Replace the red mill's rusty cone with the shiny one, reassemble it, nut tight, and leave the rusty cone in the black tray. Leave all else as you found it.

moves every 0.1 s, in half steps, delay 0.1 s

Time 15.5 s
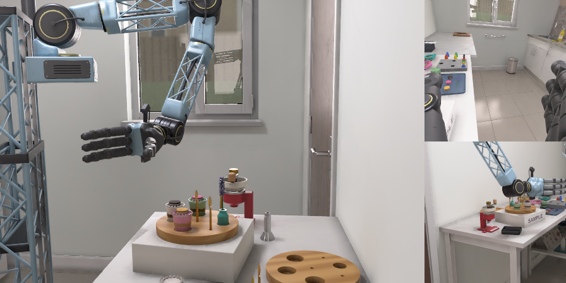C508 R439546523462507408408496538152t500408676i530590678m500590678r470590678e496439633

hold
Ri500503499r500503499
Ri500513494r500513494
Ri500520490r500520490
Ri500528483r500528483
Ri500522485r500522485
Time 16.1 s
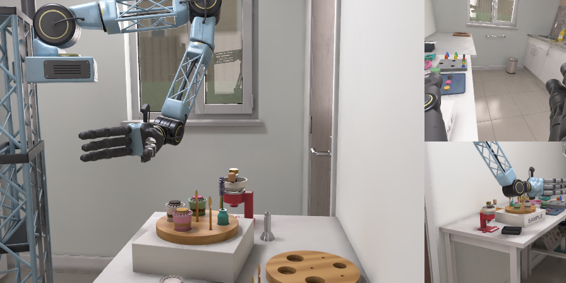C508 R439546523462507408408496538152t500408676i530606671m500590678r470606671e496439633

Ri500512491r500512491
Ri500506495r500506495
Ri500503497r500503497
hold
R514494505501508488500t500504500i500502498m500497500r500502498
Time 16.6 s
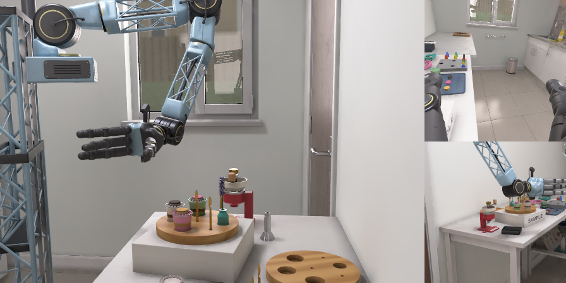C508 R439546523462507408408496538152t500407676i530622659m500590678r470622659e496439633

R536486515501520470500t500507500m500493500
R554476520501530457500t500510500m500490500
R559470523500534454500t500510499m500490499
R557468522500536454500t500510499m500490499
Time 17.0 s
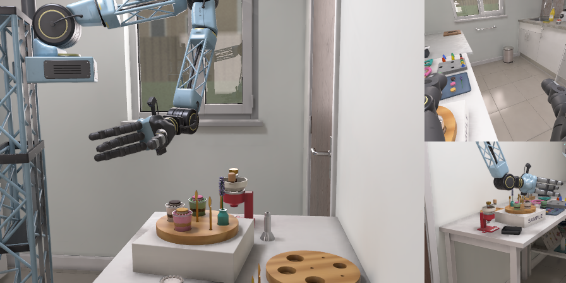C508 R446543526451517414415515551142t500416676i530622660m500581679r470622660e494427629

R557468522498536453500t500508500m500490500
R559470521497536454500t500507500m500490500
R557474522497536454500t500506500m500489500
R557478522499538456500t500507500m500488500
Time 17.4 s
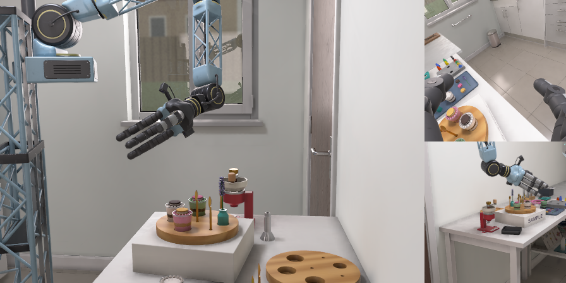C508 R458537531440534428440540569119t500426676i530622660m500569678r470622660e488407621

R556482521499538456500t500507500m500488500
R555486518496540456500t500508499m500489500
R556492521495540458500t500508500m500489500
R555498523497542459500t500509500m500489500
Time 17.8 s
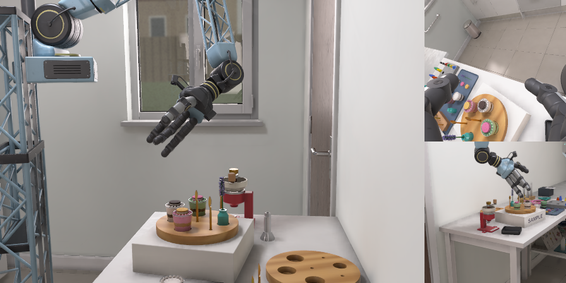C508 R469534535436552444475555580097t500434676i530622660m500555678r470622660e482394613

R556502521497542459500t500509500m500488500
R554506520497542459500t500510500m500488500
R553510522497542459500t500509500m500488500
R553514522498544460500t500509500m500490500
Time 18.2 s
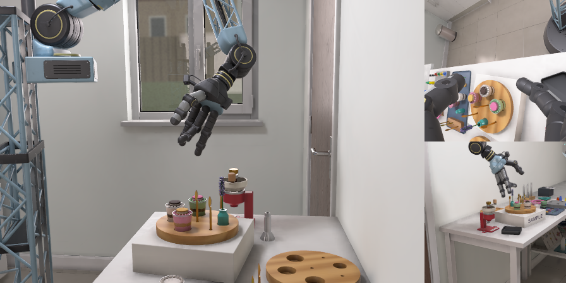C508 R480535540439569461516559579074t500443676i530622660m500541678r470622660e477388607

R553516522498546460500t500509500m500495500
R554514520498546460500t500510500m500496500
R553510522500546461500t500512500
R552502523499546463500t500512500
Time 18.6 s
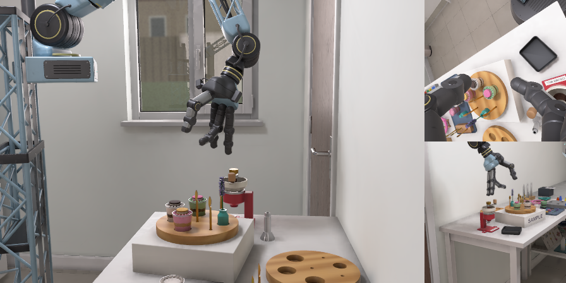C508 R491538545451584477555551566056t500454676i530622660m500533678r470622660e474385602

R552496523499546463500t500501500m500498500
R550494522500548464500t500510498i500501499m500483496r500501499
R551492521502548462500t500502500i500503497m500501500r500503497
R551492521502548462500t500505500m500504501
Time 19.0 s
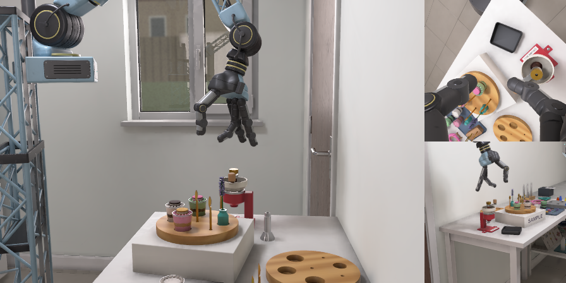C508 R502538550468594489584533542039t500462676i530621660m500524677r470621660e470380598

R552492523503548463500i500505496r500505496
R551492525505548465500t500502500
R551494525505548465500i500503497m500501500r500503497
R538494516504538473500
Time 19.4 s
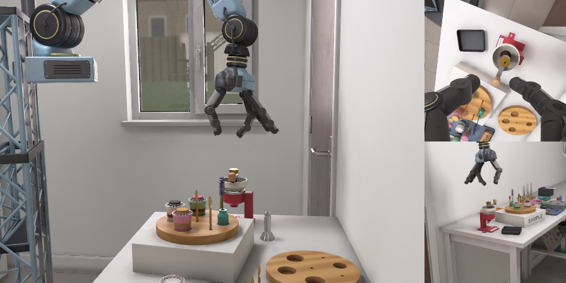C508 R514536555491600498599509511043t500465676i530625657m500532678r470625657e464375595

R516498509
hold
hold
hold
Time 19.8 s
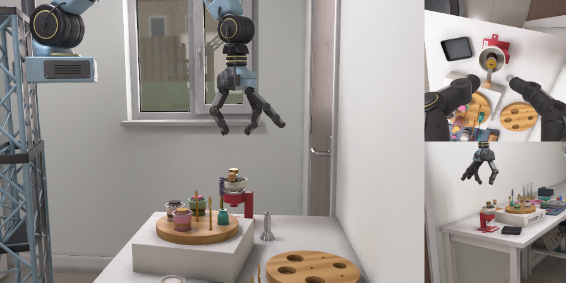C508 R518536557500600500600500498043t500465676i530625657m500532678r470625657e462372594

hold
hold
hold
hold
Re496502502
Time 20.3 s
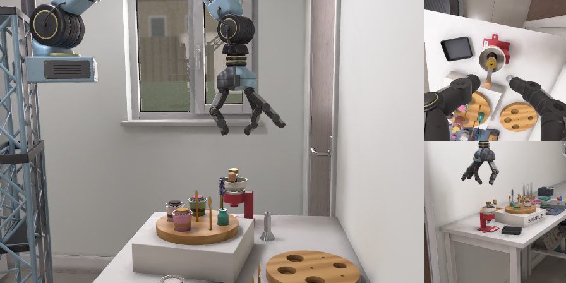C508 R518536557500600500600500498043t500465676i530625657m500532678r470625657e462372593

R500498500
Re492504504
Re491504503
Re489508505
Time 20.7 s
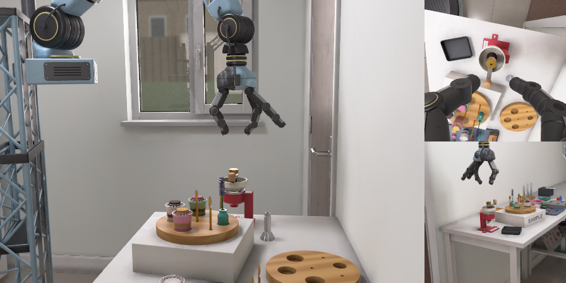C508 R518536557500600500600500498043t500465676i530625657m500532678r470625657e461373594

Re489508505
Re489510505
Re488510507
Re487510508
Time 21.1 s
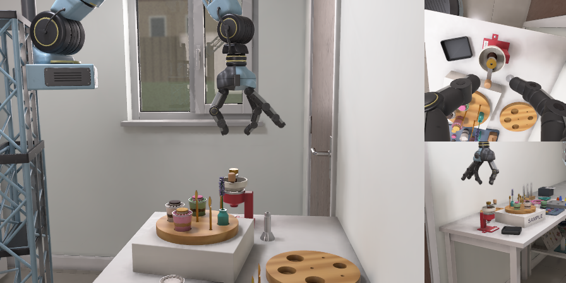C508 R518536557500600500600500498043t500465676i530625657m500532678r470625657e458375595

Re485512507
Re484514509
Re483516510
Re482516509
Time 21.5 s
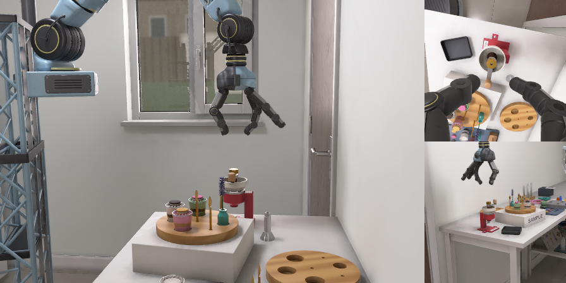C508 R518536557500600500600500498043t500465676i530625657m500532678r470625657e456377596

Re482518509
R502498501e480518508
Re479520510
Re479522510
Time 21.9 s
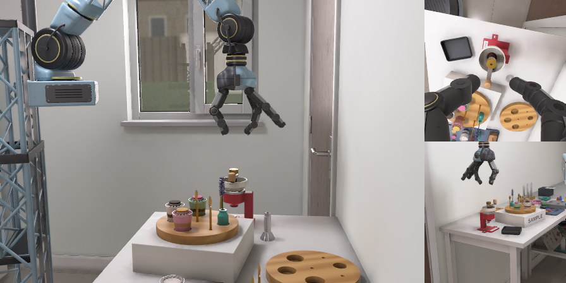C508 R518536557500600500600500498043t500465676i530625657m500532678r470625657e452381598

Re479524510
Re479524510
Re479524510
Re477524509
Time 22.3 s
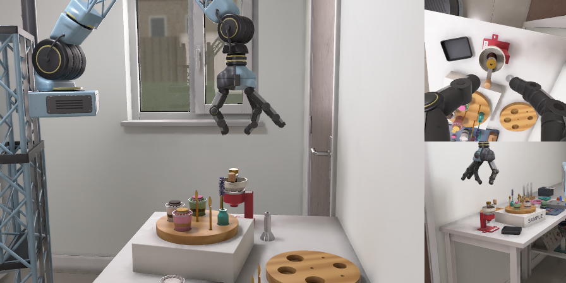C508 R518536557500600500600500498043t500465676i530625657m500532678r470625657e448385600

Re477526509
Re477528509
Re477528509
Re477528509
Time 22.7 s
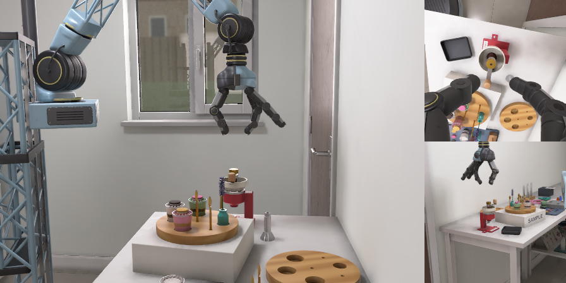C508 R518536557500600500600500498043t500465676i530625657m500532678r470625657e443390602

Re480528508
Re480528508
Re480528508
Re481530506
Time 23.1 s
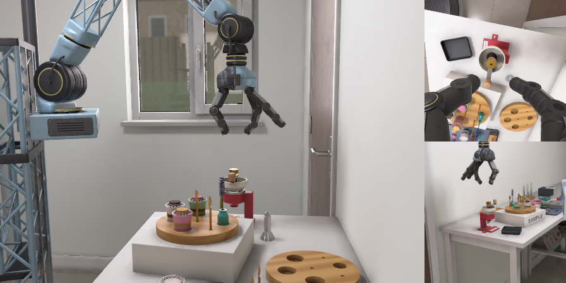C508 R518536557500600500600500498043t500465676i530625657m500532678r470625657e438396604

Re481530506
Re479530505
Re479532505
R500502500e481534506
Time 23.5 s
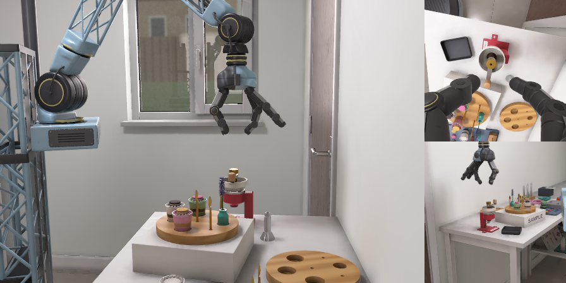C508 R518536557500600500600500498043t500465676i530625657m500532678r470625657e434402605

Re481534506
Re481534506
Re482534505
Re482534505
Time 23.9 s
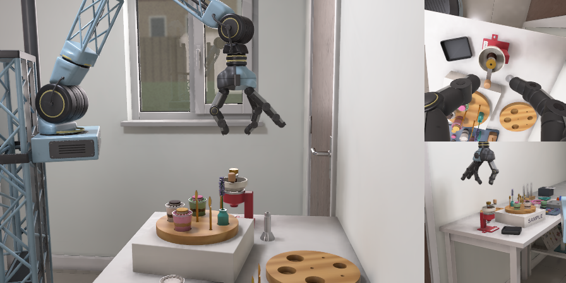C508 R518536557500600499600500498043t500465676i530625657m500532678r470625657e430409606

Re482534505
Re482536505
Re482536505
Re485536504
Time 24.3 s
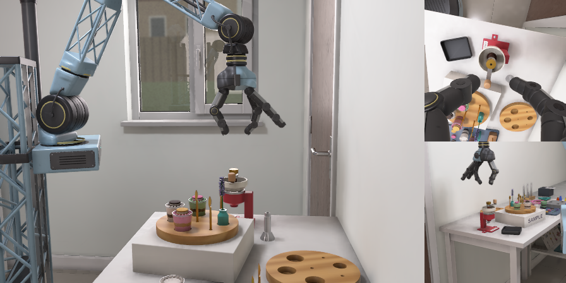C508 R518536557500600499600500498043t500465676i530625657m500532678r470625657e426416607

Re485536504
Re486538503
Re486538503
Re488538504
